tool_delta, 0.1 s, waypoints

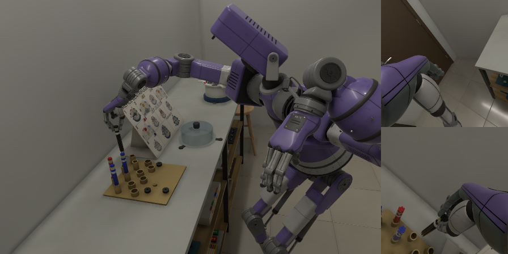R -336 504 1036, -1 100 0, -100 -1 10, 9, tips 14 36 124, 25 60 125, 7 59 125, -10 43 55. L 175 391 525, 0 100 0, 75 0 66, 96, tips 15 12 123, 21 -106 124, 4 -106 125, -13 -107 122. Base. Camera 731, -3 45 89, 100 7 0

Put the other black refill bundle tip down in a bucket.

R477494452500500498491t502514495i498491497m499493497r500500500 L500500499500500501500 B500500500
